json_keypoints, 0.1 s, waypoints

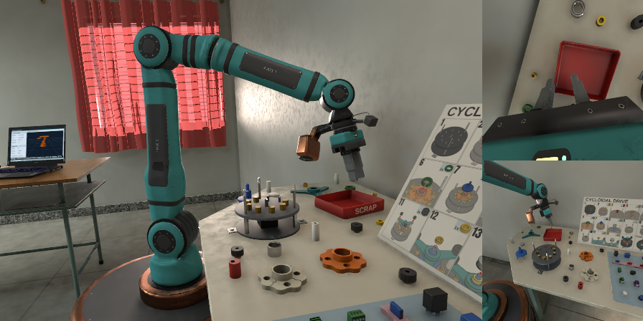R 640 -56 83, 21 -15 -97, -55 -83 1, 33. Camera 491 -923 282, -19 97 -17, 98 18 -6
{"arm": {"points": [614.9, -37.2, 198.5, 654.8, -33.7, 82.3, 625.6, -77.5, 82.9]}}

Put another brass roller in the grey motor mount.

{"arm": {"points": [663.8, 15.7, 151.4, 711.9, 23.4, 38.6, 690.7, -24.8, 38.6]}}
